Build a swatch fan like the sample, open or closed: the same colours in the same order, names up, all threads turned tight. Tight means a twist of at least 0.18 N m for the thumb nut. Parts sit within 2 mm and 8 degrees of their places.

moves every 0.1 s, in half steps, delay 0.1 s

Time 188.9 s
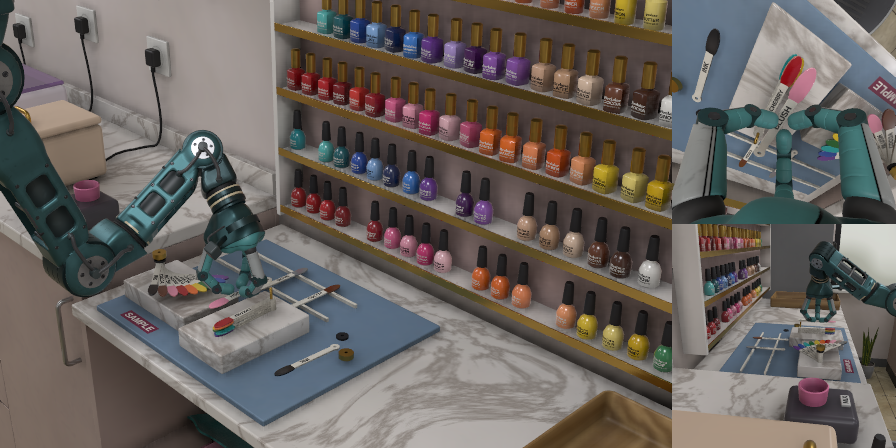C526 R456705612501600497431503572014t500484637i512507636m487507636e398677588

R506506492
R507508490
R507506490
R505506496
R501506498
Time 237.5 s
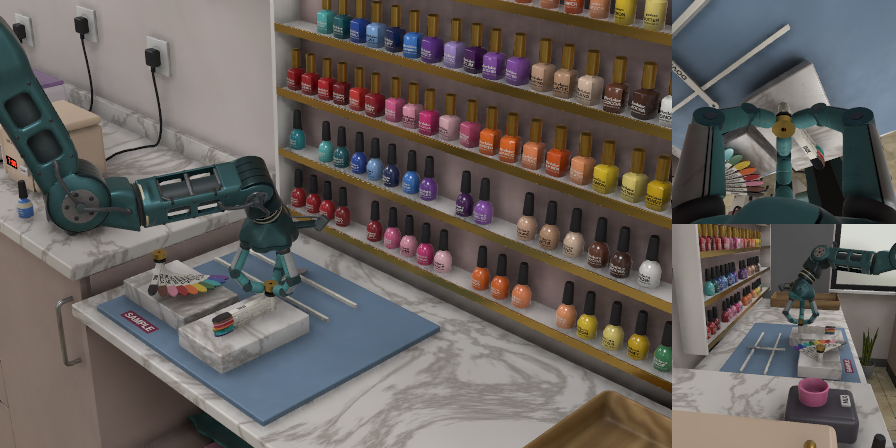C526 R469708620500600500465500406022t500481636i516510636m483510637e402645580

R500502500499408502500t500498499i502501499m498501499
R502502501499378502500t500498500m498501500
R502500501502376501500t500498500i502501500m498501500
R502498501502376501500i501501500m498501500
R500498500502376501500
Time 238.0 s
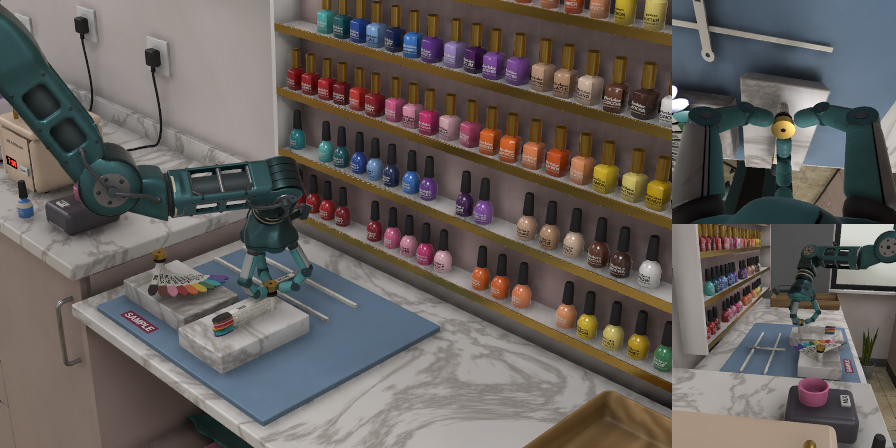C526 R469709620500600500546499411028t500477636i519511636m481511636e414640583

R499498502500376500500i501500501
R499498502499376502500
R501498503499376502500
R501498503499386502500t500505500i496498500m504498500
R499500502499410502500
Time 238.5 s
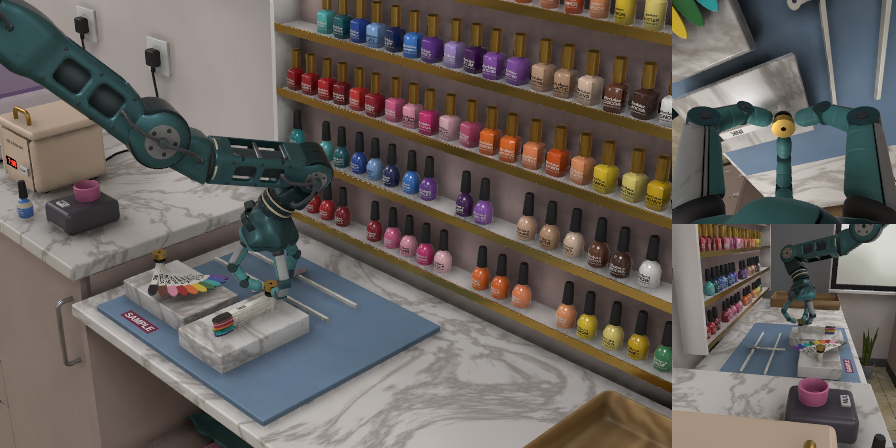C526 R469708620500600500600500499030t500477636i520511637m480511636e430626593

R497500501500458500500t500505500i495497500m504498500
R500500500501534498500t500500499i499500500m501500500
R500500500501594498500t500502498i497498497m504498497
R501500498500622500500t500504497i494496495m507496495
R499500497502626501500t500506496i492496494m508495494
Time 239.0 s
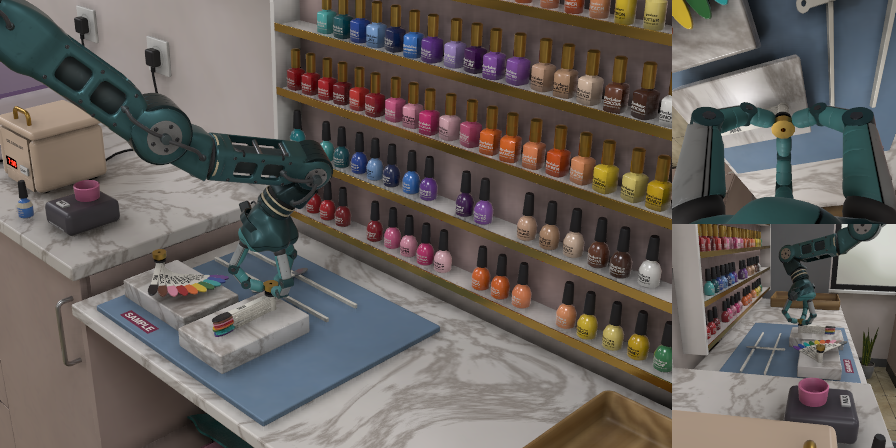C526 R469708620501600500600499498023t500480636i517510637m483510637e431625595

R498500499502624501500i493496495
R498498499500624500500t500506497i493496496
R500498500501624498500
R500498500501626498500m507495496
R498498499501626498500
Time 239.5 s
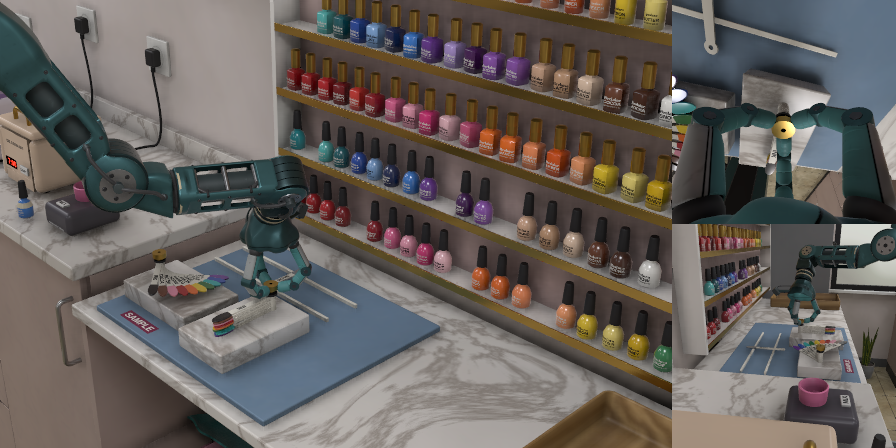C526 R469709620500600499534499406020t500481636i516509636m484509635e416639583

R499498502501614498500t500504498i496497497m505497497
R499498502501588498500t500501499i499499499m501499499
R499498502500540500500t500499500i501500500m499500500
R500500500500466500500t500498500i501501500m499501500
R500502500498408499500t500498499i501501499m498501499
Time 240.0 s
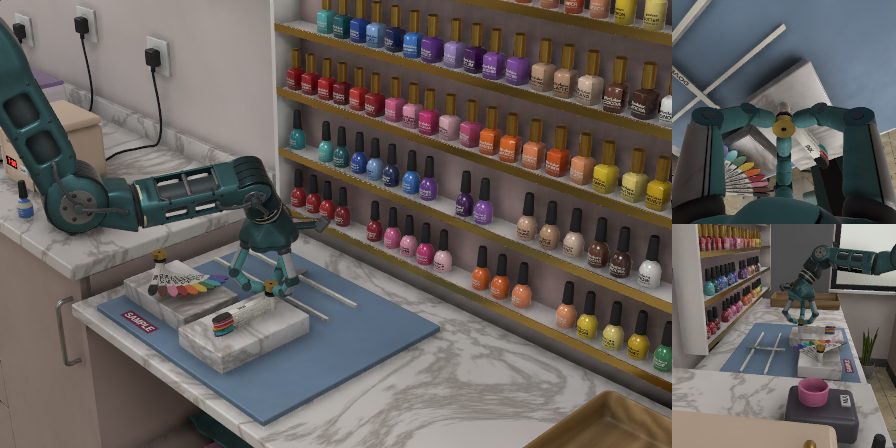C526 R469708620500600500466500406023t500480636i517510636m483510636e402646579

R500500500500380500500t500498499i501501499
R502500501499376502500
R502500501499374502500t500499500
R500500500500374500500i501501500
R500498500502376501500t500499501i501501501m499501501
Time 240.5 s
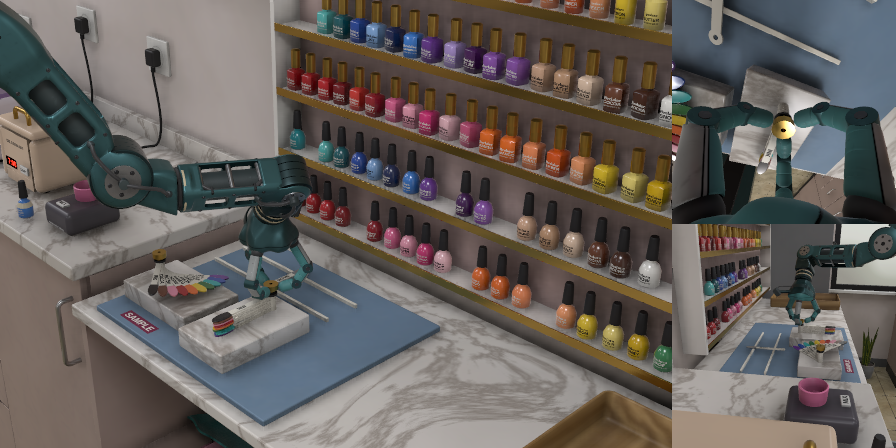C526 R469709620501600499564499423027t500478635i518511636m481511635e418638584

R500498500499378502500
R501498503499376502500
R499500502499386502500t500505501i497498501m503498501
R499498502499410502500i496498500
R497498501499458502500t500505500i496497500m504498500
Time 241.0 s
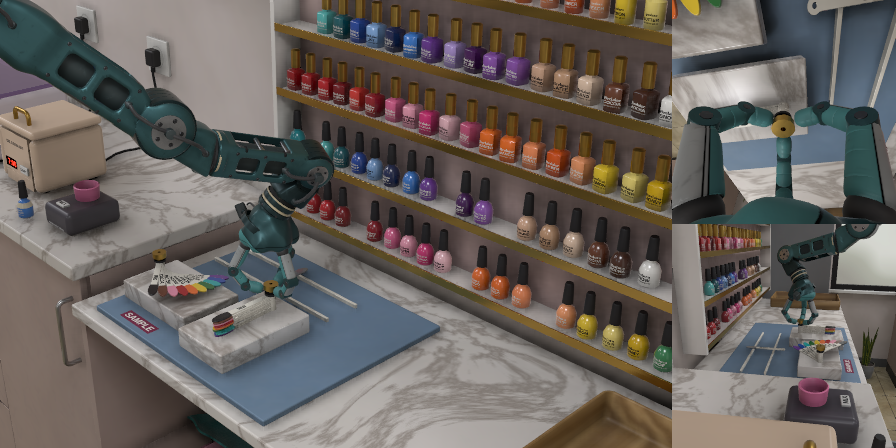C526 R469709620500600500599500516026t500479637i518511637m482511637e432624596

R500498500500534500500t500500499i499499499m501499499
R500500500501594498500t500502497i496498496m504498496
R501500498501622498500t500505495i493496494m507496494
R500500500500624500500t500506496i492496495m508495495
R500498500500624500500t500506497
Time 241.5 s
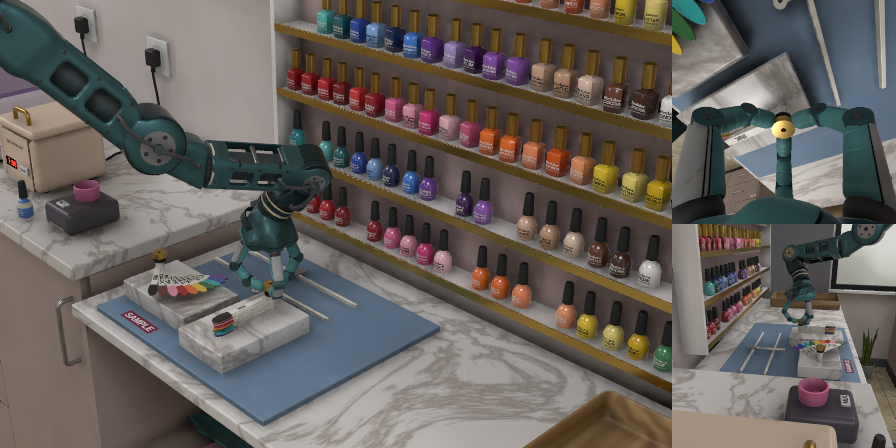C526 R469709620500600499594499465021t500481636i516509635m484509635e429628592

R500498500501624498500
R498498499501624498500
R498498499501624498500
R500498500501624498500
R499498502501614498500t500504498i496497497m504497497
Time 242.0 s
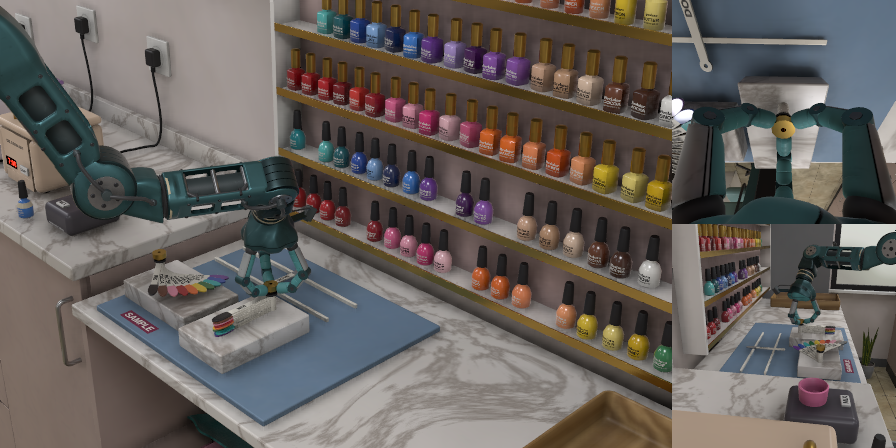C526 R469709620500600499513499401021t500481636i516509636m484509636e412641582

R499498502501590498500t500501500i499500500m501499500
R499498502501560498500t500499500i501500500m499500500
R500498500501528498500t500498500i501501500m499501500
R500500500t500498499i501501499m498501499
R500500500500500500500t500498499i501501499
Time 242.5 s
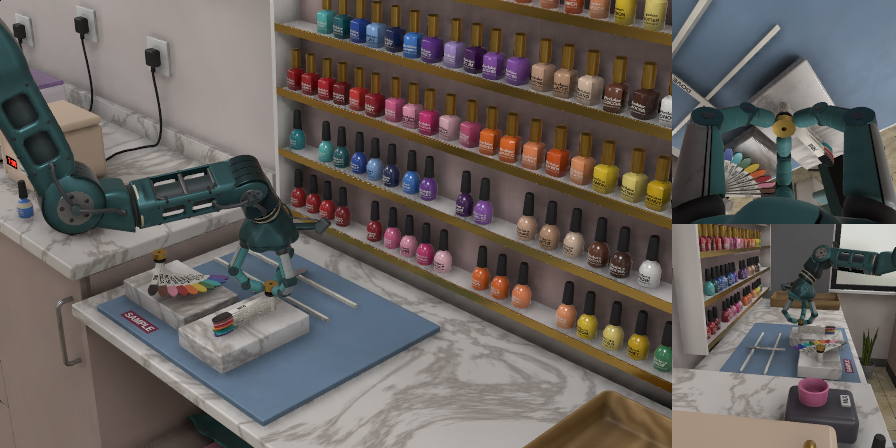C526 R469708620500600500457500410024t500479636i518510637m482510637e400646579

hold
R500502500500482500500t500499500
R498502499499438502500i501501500m499501500
R501502498499398502500t500499501
R503500499500378500500m499501501
R502500501500376500500
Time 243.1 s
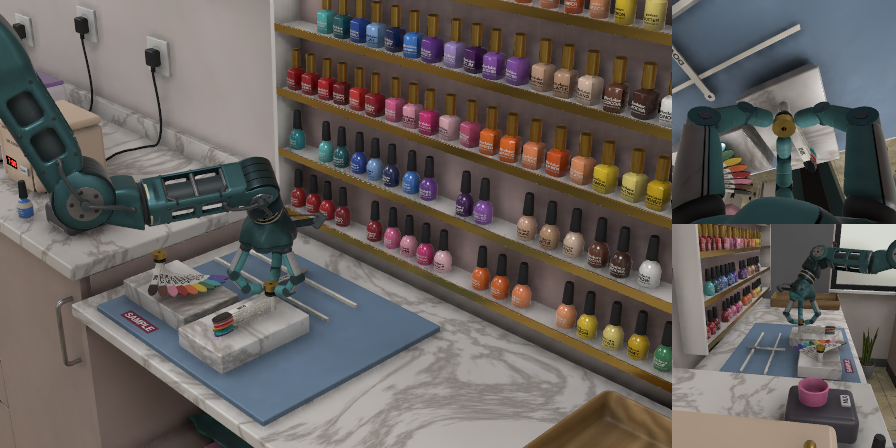C526 R469709620500600499483499402028t500478636i519511636m481511636e406644580

R500500500500376500500
R501498503501376503500i501500501
R499498502499376502500
R501498503499376502500
R499500502499376502500
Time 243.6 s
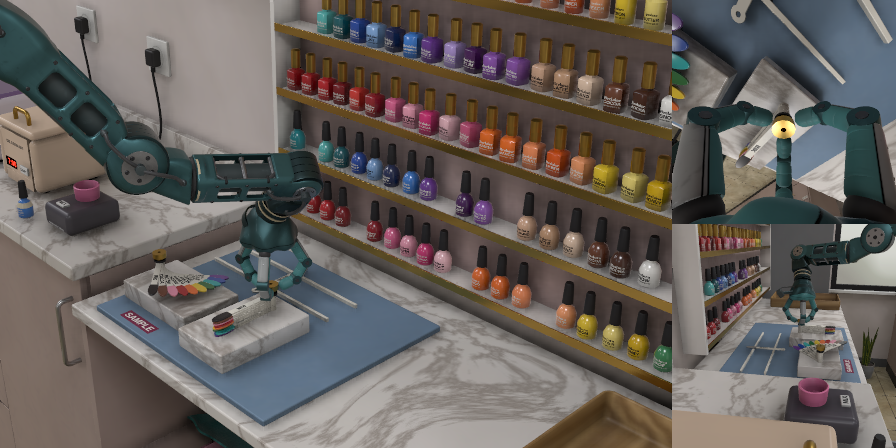C526 R469709620501600500585499448030t500477637i520511636m480512637e425633588

R502498501501386503500t500505500i496498500m504498500
R497498501502412501500i495497500
R497498501500458500500t500505500m505497500
R498500499498534499500t500500499i499499499m501499499
R500500500500594500500t500501498i497498497m504498497
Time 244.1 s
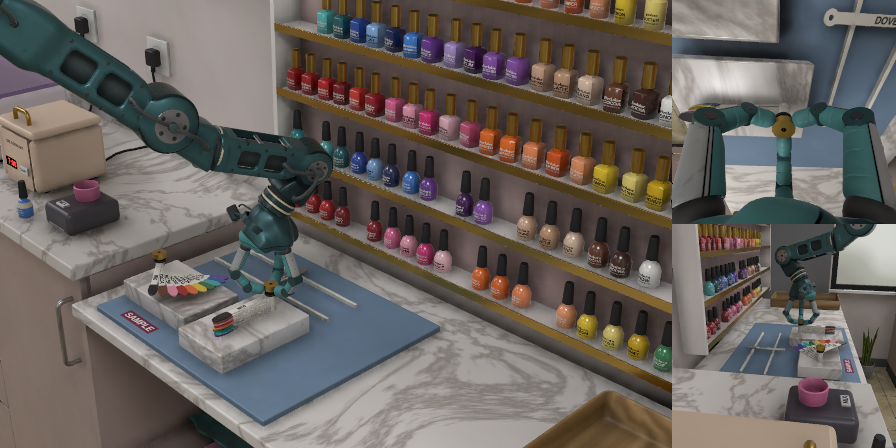C526 R469709620500600500596500527023t500480637i517510637m483510637e433622598

R501502498500622500500t500504496i494496494m507496494
R501500498500624500500t500506496i492496494m508495494
R498500499501624498500t500506497m508495495
R498498499501624498500i493496496
R498498499501626498500
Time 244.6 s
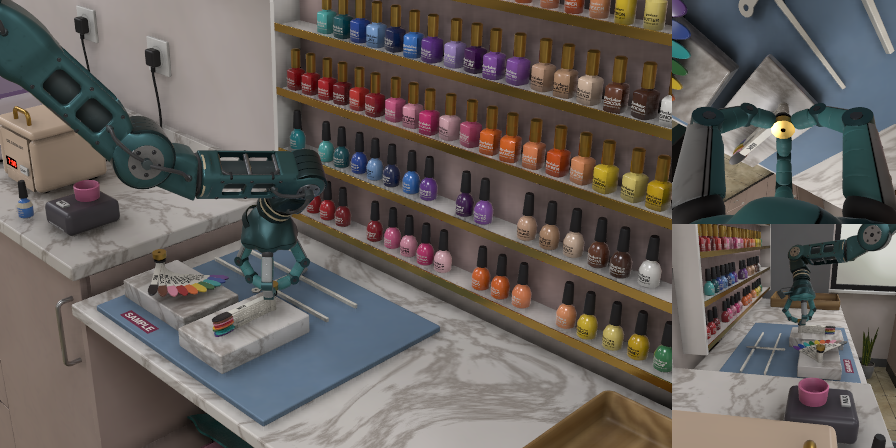C526 R469709620500600499578499437021t500481635i516509635m484509635e423634587

R500498500501624498500
R500498500501624498500
R499498502502614497500t500503498i495497497m504497497
R499498502502590497500t500501500i499500500m501499500
R499498502501542498500t500499500i501500500m499500500
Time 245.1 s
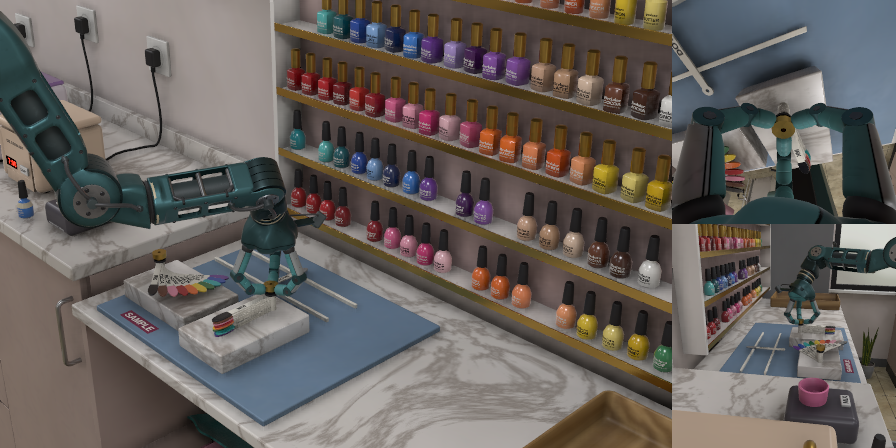C526 R469709620499600499482499402021t500481636i516509635m484509636e405645580

R500500500500466500500t500498500i501501500m499501500
R500502500498406499500t500498499i501501499m498501499
R502500501500380500500t500498499i501501499
R502500501500376500500
R502498501500374500500
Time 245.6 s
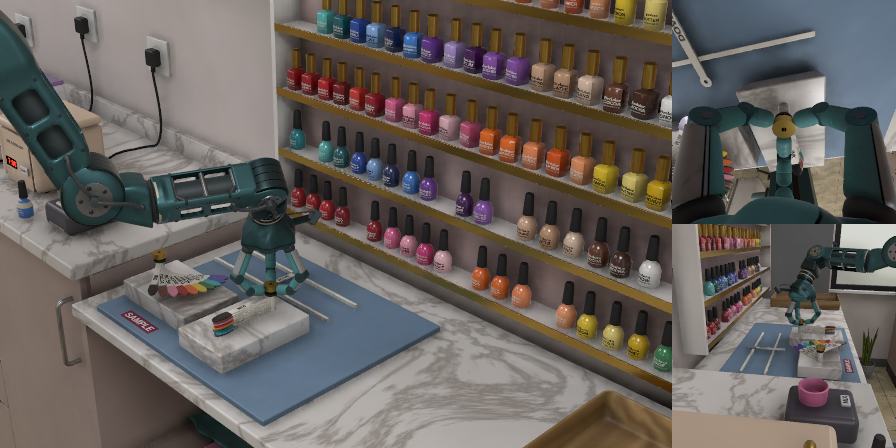C526 R469709620501600499504499400025t500478636i518510636m482510636e410643581

R500498500499376502500i501501500m499501500
R500498500499376502500t500500501i501501501m499501501
R502500501499376502500
R501500503501376503500
R499498502501386503500t500504500i497498500m503498500
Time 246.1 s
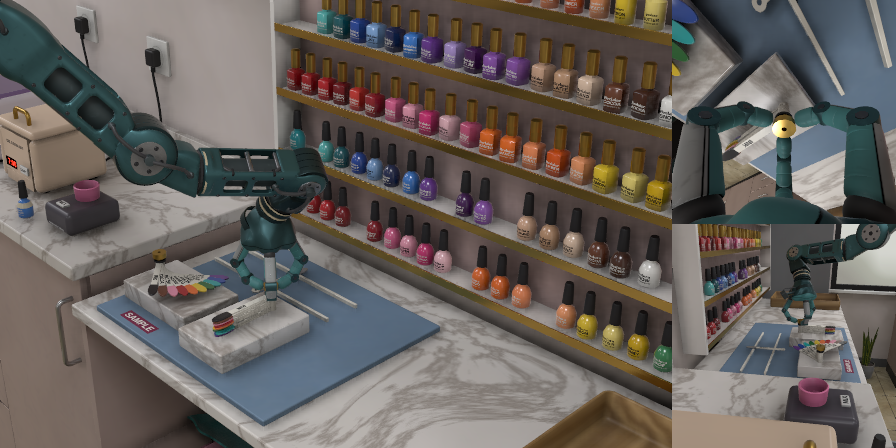C526 R469709620501600500595499468028t500477636i519511636m481511636e428630591

R497498501499412502500t500505500i496498500m504498500
R497498501500458500500t500505500i496498500m504498500
R500500500500534500500t500499500i499500500m501500500
R500500500501594498500t500501498i497498497m504498497
R500500500500620500500t500504496i494496495m507496495
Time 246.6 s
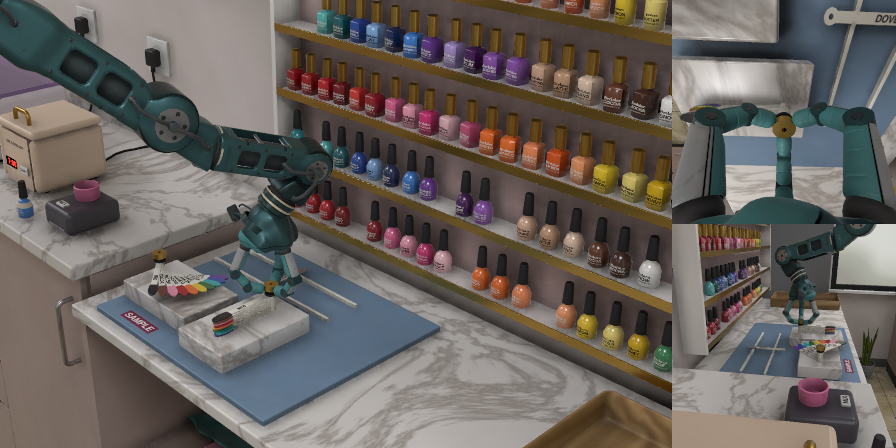C526 R469709620500600500598500518023t500481637i517510637m483510637e433623597

R498500499500624500500t500507496i493496495m508495494
R500500500500626500500t500506497m507496495
R500498500501626498500t500506497i493496496m507496495
R500498500501624498500
R500498500501624498500
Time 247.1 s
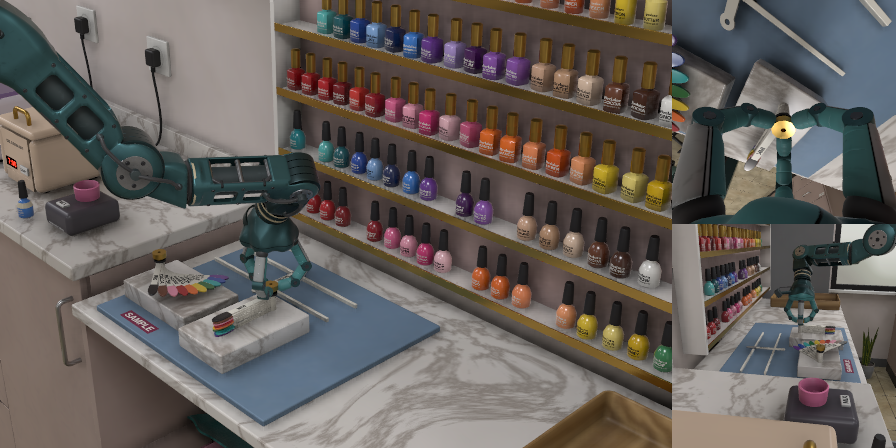C526 R469709620500600499562499422021t500481636i516509635m484509635e420637585

R500498500501624498500
R499498502501614498500t500504498i496497498m505497498
R499498502501588498500t500501500i499500500m501499500
R499498502501542498500t500499500i501500500m499500500
R500500500500466500500t500498499i501501499m499501499
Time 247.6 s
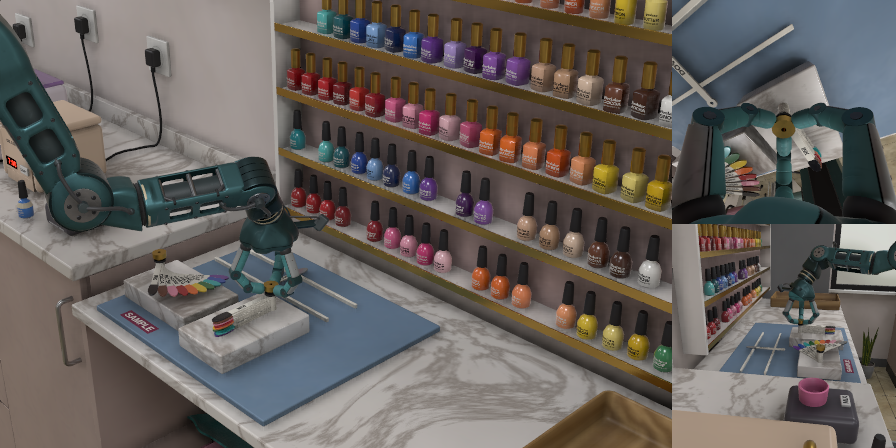C526 R469709620500600500468500405021t500481636i516509636m484509636e402645580

R500502500499406502500t500498499i501501499m498501499
R502502501499380502500t500498499i501501499
R502500501502376501500t500498500
R500498500502376501500t500499500
R500498500500376500500t500500501i501501501m499501501
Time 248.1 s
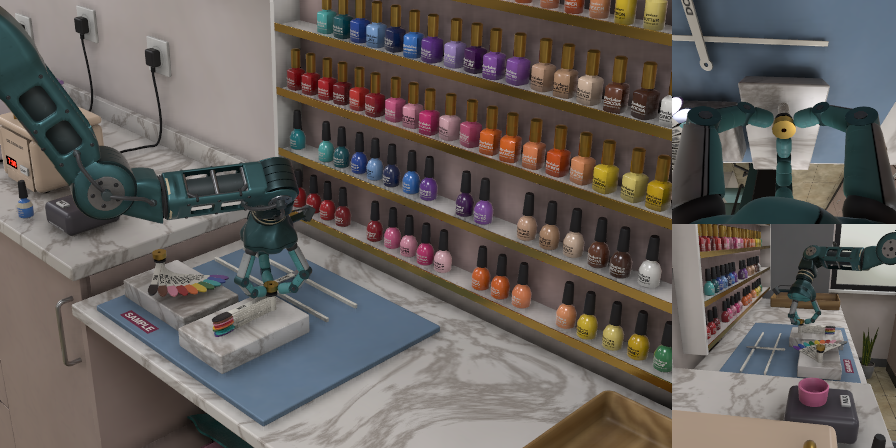C526 R469709620500600499536499407027t500478635i518511635m482511636e414640583

R500500500499376502500t500500501
R501500503499376502500
R501498503499376502500
R499498502499386502500t500505500i496498500m504498500
R497498501499410502500
